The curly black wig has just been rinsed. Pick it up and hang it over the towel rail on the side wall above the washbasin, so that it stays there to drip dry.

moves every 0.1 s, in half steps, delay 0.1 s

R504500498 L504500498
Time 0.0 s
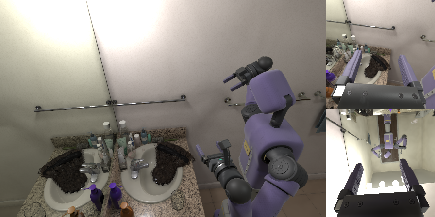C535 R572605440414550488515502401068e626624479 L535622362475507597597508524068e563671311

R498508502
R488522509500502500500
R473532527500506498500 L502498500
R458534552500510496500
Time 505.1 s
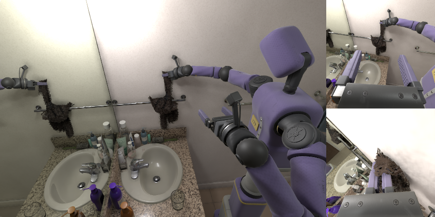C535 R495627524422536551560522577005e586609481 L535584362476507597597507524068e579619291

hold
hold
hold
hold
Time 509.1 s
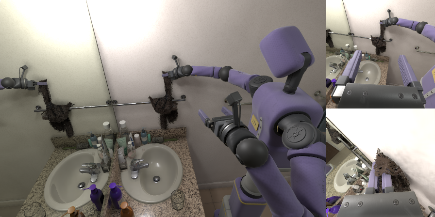C535 R495627524422537551560523577005e586609481 L535584362476507597597507524068e579619291

R506516498496502498500
R506518498496502498500
R506520498496502498500
R506518498496504498500
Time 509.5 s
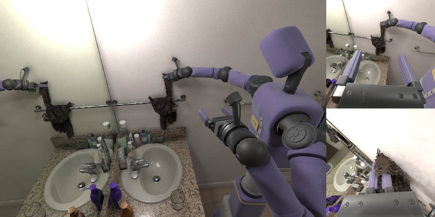C535 R496631524423539550562524575005e585609480 L535584362476507597597507524068e579619291

R506518498496504498500
R506518498496502498500
R504518498496502498500
R504514498496502498500
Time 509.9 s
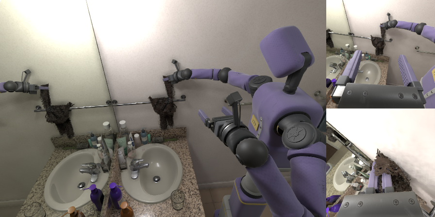C535 R496636524425542551563525573005e585611480 L535584362476507597597507524068e579619291

R504506498
hold
hold
R506498498
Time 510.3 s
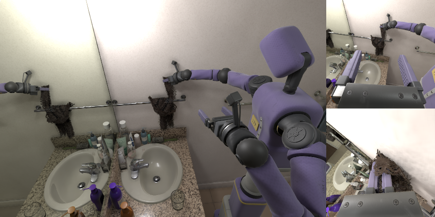C535 R496637524425543550564526572005e584611480 L535584362476507597597507524068e579619291

hold
R504498498
hold
hold
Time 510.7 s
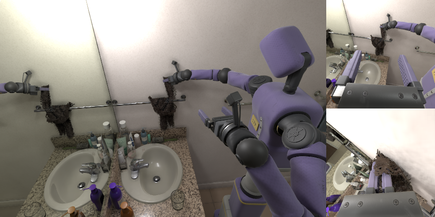C535 R496637524425543550564526572005e584611480 L535584362476507597597507524068e579619291

hold
hold
hold
hold
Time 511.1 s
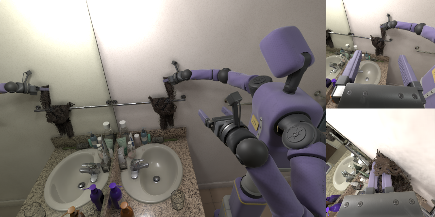C535 R496637524425543550564526572005e584611480 L535584362476507597597507524068e579619291

hold
hold
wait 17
R504500498
R506504498496502502500
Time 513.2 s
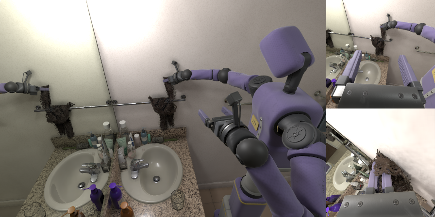C535 R496637524425543550564526572005e584611480 L535584362476507597597507524068e579619291

R510508498492504502500
R512510499492506502500
R512512499492506504500
R512514497490506504500
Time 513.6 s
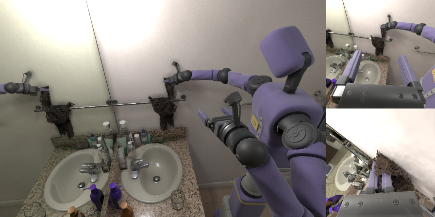C535 R497639524426544551565530570005e585611480 L535584362476507597597507524068e579619291

R512514497490506502500
R512512499492506502500
R512512497492506504500
R512512497490506504500
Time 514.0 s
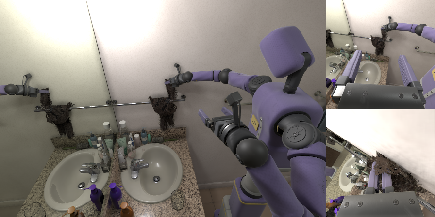C535 R499642524427546551567536564005e586612480 L535584362476507597597507524068e579619291

R510512498490506502500
R510512498492506502500
R510510498492504502500
R508504498
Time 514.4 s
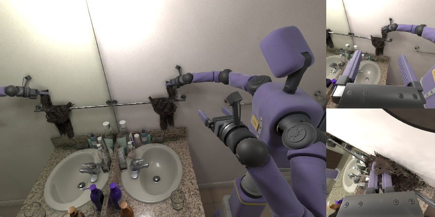C535 R500646524428548551569542559005e587613480 L535584362476507597597507524068e579619291

R506502498
hold
hold
R512500497502500498500
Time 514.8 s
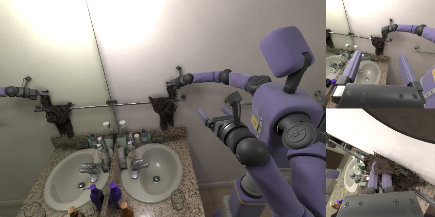C535 R501647525428548550569543557005e587613480 L535584362476507597597507524068e579619291

R518502497504498496500
R522504497504496494500
R524504499504496494500
R526506499506496494500
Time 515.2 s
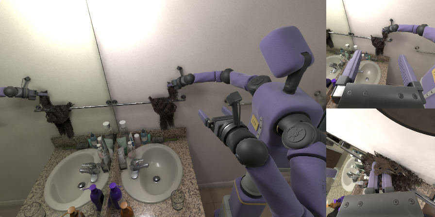C535 R503647525429549550570540559005e589612481 L535584362476507597597507524068e579619291

R524506497506496494500
R522504497506494494500
R524504499506496492500
R524506497504496494500
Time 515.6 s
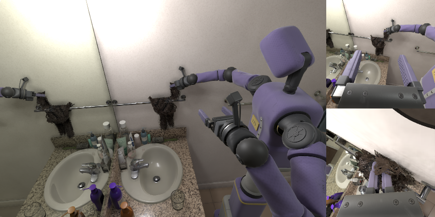C535 R508649525429551549569534563005e593611483 L535584362476507597597507524068e579619291

R522506497504496494500
R522508499506496494500
R522508499506496494500
R522508497504498496500
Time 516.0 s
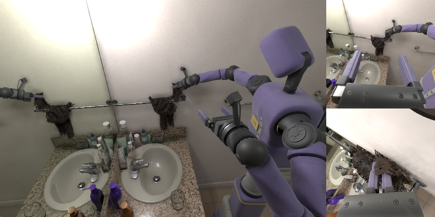C535 R512651525431553549569529567005e596609483 L535584362476507597597507524068e579619291

R522508497504498496500
R520510497504498496500
R522510499504498496500
R520508499504498496500
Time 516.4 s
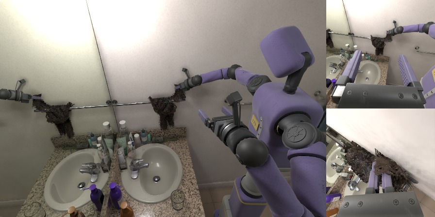C535 R516653525431553549569525569005e599608484 L535584362476507597597507524068e579619291

R518508497
R512504497502500498500
R506500498
hold
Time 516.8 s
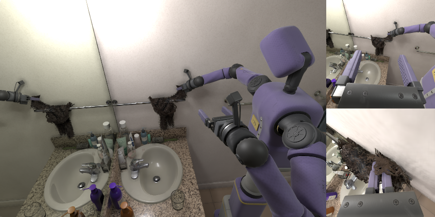C535 R519655526432554550568522570005e601607484 L535584362476507597597507524068e579619291

hold
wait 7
Re498508498
Re502518498 Le496500502
hold
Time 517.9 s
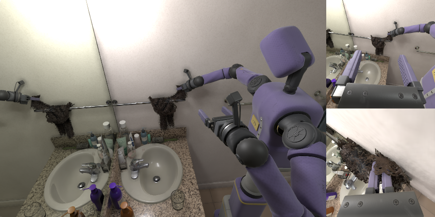C535 R519655526432554550568522570005e601608484 L535584362476507597597507524068e579619291

Re502518498
Re506526496
Re504528496
Re506530494
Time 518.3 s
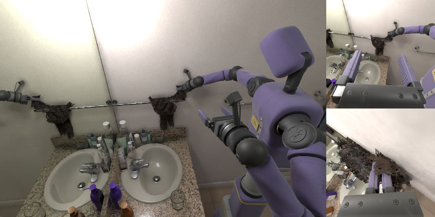C535 R519655525432554550568521570005e602611484 L535584362476507597597507524068e579619291

Re506536492
Re502542490
Re501552484
R508498498e501544486
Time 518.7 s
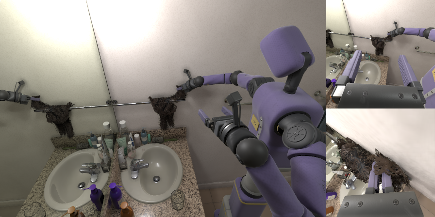C535 R519655526432554550568521570005e603618482 L535584362476507597597507524068e579619291

R514502497e506522492
R520506499502498500500
R522508499502498498500
R524510499
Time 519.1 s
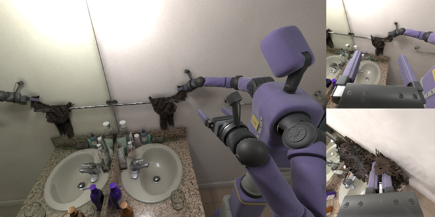C535 R521656526432554549568521570005e605623481 L535584362476507597597507524068e579619291

R524510499
R522510499502498498500
R522508499
R522508499
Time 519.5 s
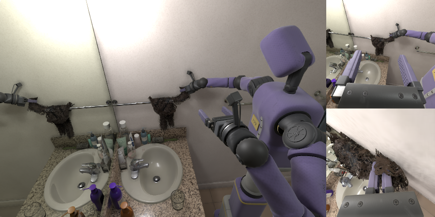C535 R525659526432555549568520571005e609623481 L535584362476507597597507524068e579619291

R522510499500500498500
R518506499
hold
hold
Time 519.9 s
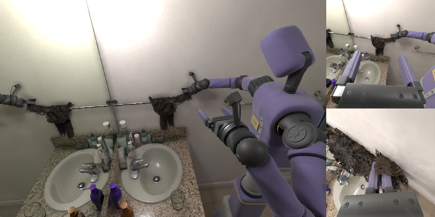C535 R529661526433556549568519571005e612624480 L535584362476507597597507524068e579619291

R504498498
hold
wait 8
R496496498502500500500
R490492496
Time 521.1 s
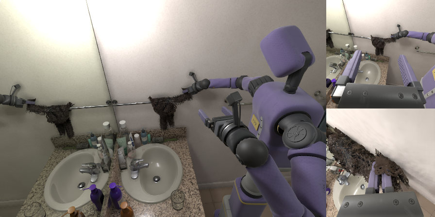C535 R529661526433556549568519571005e612624480 L535584362476507597597507524068e579619291

R488490497
R488490497502500500500
R488490497
R488490497
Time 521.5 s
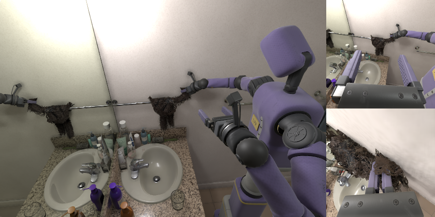C535 R526660526433555550568518571005e609623481 L535584362476507597597507524068e579619291

R488490499
R488490499502500502500
R488490497
R490492496502500500500
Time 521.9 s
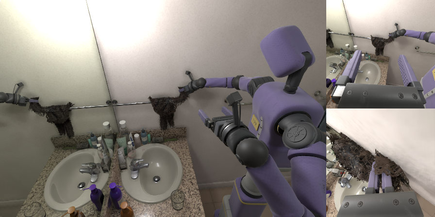C535 R523658526433554550568518571005e606623481 L535584362476507597597507524068e579619291

R494494498
hold
hold
hold
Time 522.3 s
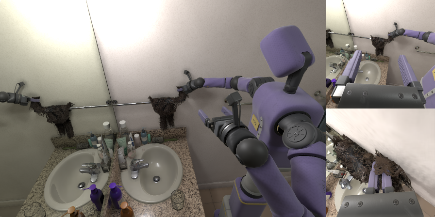C535 R520657526433554551568517571005e604624481 L535584362476507597597507524068e579619291

R506498498500500500510
R506498496500500500507
R504498494
R504500498500500500504
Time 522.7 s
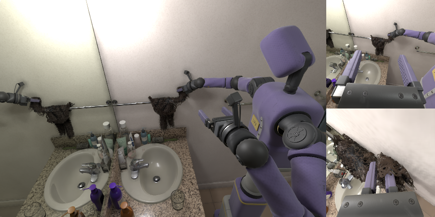C535 R520657525433554551568517571012e604624481 L535584361476507597597507524068e579619291

R506500498
R506498496
hold
hold
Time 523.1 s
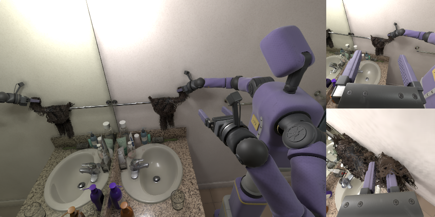C535 R521658525433554550568518571018e605624481 L535584362476507597597507524068e579619291

R504498498
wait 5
R504496500
hold
hold
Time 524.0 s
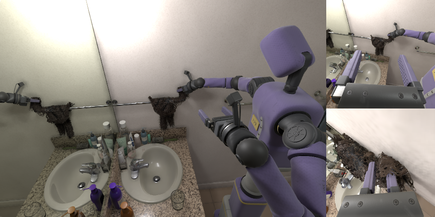C535 R521657525433554550568518571018e605624481 L535584362476507597597507524068e579619291

R504498498
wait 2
R508492498
R510486494
R512482491
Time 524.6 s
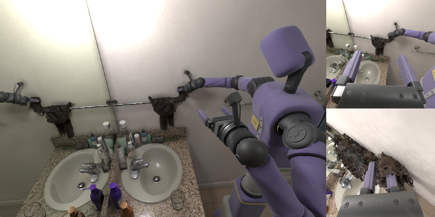C535 R521657525433554550568518571018e605623481 L535584362476507597597507524068e579619291

R512480491
R512480491
R512480491
R512480491
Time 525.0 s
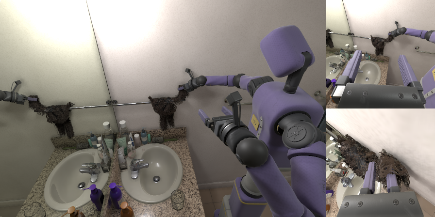C535 R523653524433554550568518571018e608621482 L535584362476507597597507524068e579619291

R512480489
R512480489
R512480491
R510482494
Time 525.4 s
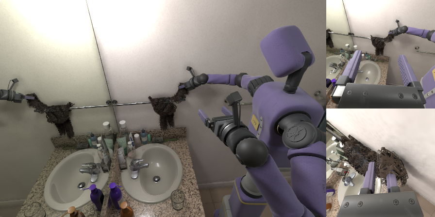C535 R524649522433554550568518571018e610620482 L535584362476507597597507524068e579619291

R510484494
R508490494
hold
hold
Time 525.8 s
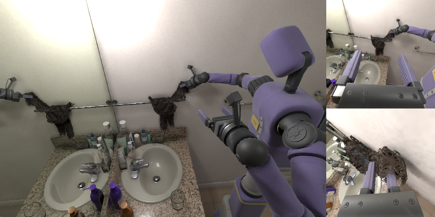C535 R525647521433554550568518571018e612620482 L535584362476507597597507524068e579619291

hold
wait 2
R510502498496502498500
R514508499490502494500
R516510499488502493500
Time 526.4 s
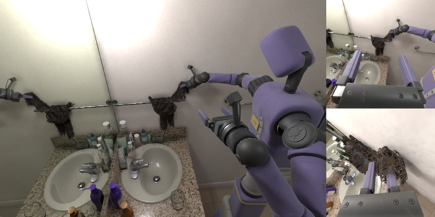C535 R526648521434556550569518570018e612620482 L535584362476507597597507524068e579619291

R516510499486500493500
R516512499486500493500
R516510499486502493500
R516508499486502493500
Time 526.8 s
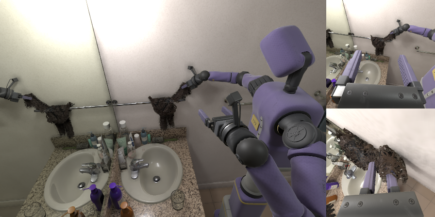C535 R529651522438565543570522568018e612618482 L535584362476507597597507524068e579619291

R516508499488500495500
R512504497494500496500
hold
hold
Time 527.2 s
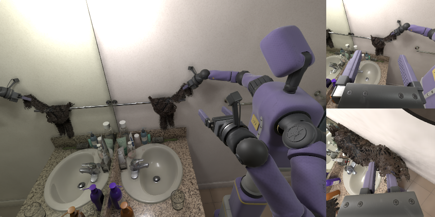C535 R531652522441570539571524566018e612617483 L535584362476507597597507524068e579619291

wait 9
R508496496498502498500
R514496493494502494500
R518496493492502492500
R518494493492502490500
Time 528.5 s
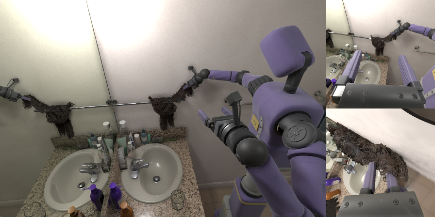C535 R532652522442573538573524564018e612617483 L535584362476507597597507524068e579619291

R516494493492502490500
R514496493494502494500
R512496495498502496500
hold
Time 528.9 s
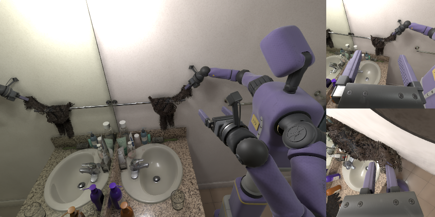C535 R535652521448578534575523562018e612616483 L535584362476507597597507524068e579619291

R504498498500500500500
hold
hold
hold
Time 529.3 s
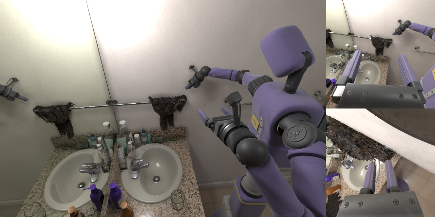C535 R535652521448579534575523562018e612616483 L535584362476507597597507524068e579619291

hold
hold
hold
hold
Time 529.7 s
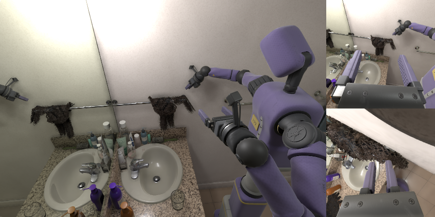C535 R535652521448579534575523562018e612616483 L535584362476507597597507524068e579619291

hold
hold
hold
hold
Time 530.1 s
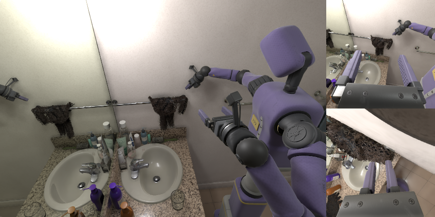C535 R535652521448579534575523562018e612616483 L535584362476507597597507524068e579619291

hold
hold
hold
hold
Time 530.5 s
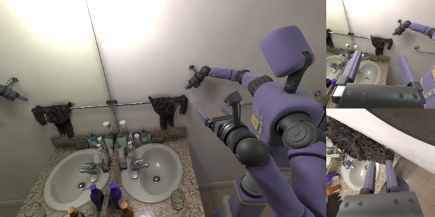C535 R535652521448579534575523562018e612616483 L535584362476507597597507524068e579619291

hold
hold
hold
hold
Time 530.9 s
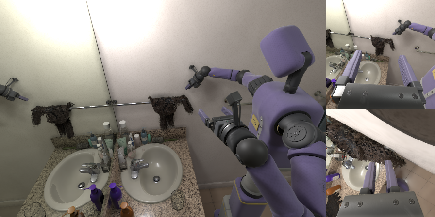C535 R535652521448579534575523562018e612616483 L535584362476507597597507524068e579619291

hold
hold
hold
hold
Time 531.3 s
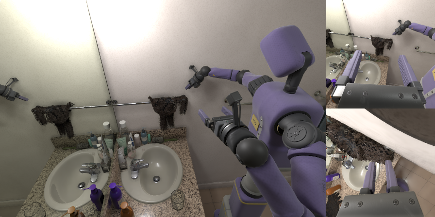C535 R535652521448579534575523562018e612616483 L535584362476507597597507524068e579619291

hold
hold
hold
hold
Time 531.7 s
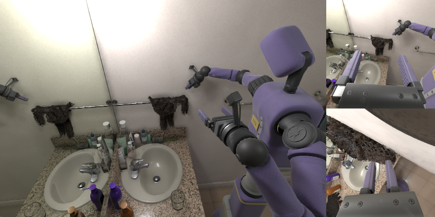C535 R535652521448579534575523562018e612616483 L535584362476507597597507524068e579619291

R503496484500500500503
R504494468500500500510
R505490446498500502500
R506488424494500506519
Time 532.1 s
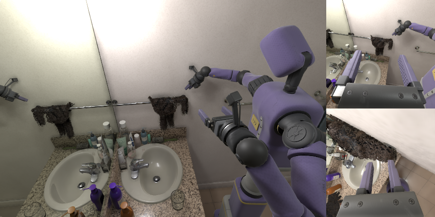C535 R535651518448579534575523562028e613617482 L535584362476507597597507524068e579619291

R504486408489502515500
R499484402483502521520
R495484404481502523500
R496486414481502521508
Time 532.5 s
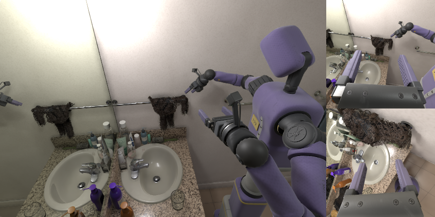C535 R535648500441576529573535558060e618624479 L535584362476507597597507524068e579619291

R497488436485500515500
R498492458490500510500
R501496478
hold
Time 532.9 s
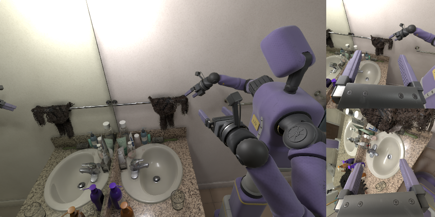C535 R534646486433571522569549553068e620628477 L535584362476507597597507524068e579619291

hold
hold
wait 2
R502500500
hold
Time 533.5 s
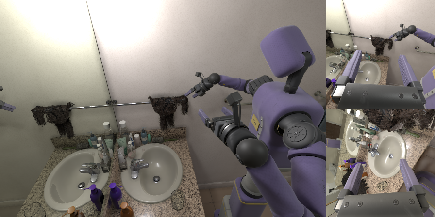C535 R534646485432570522569550553068e620629477 L535584362476507597597507524068e579619291

hold
hold
hold
hold
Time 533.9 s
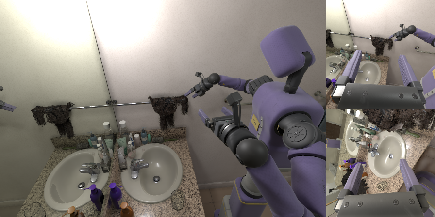C535 R534646485432570522569550553068e620629477 L535584362476507597597507524068e579619291

hold
hold
hold
hold
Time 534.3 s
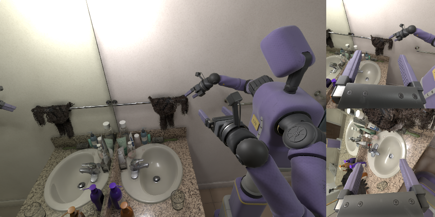C535 R534646485432570522569550553068e620629477 L535584362476507597597507524068e579619291

hold
hold
hold
hold
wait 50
done
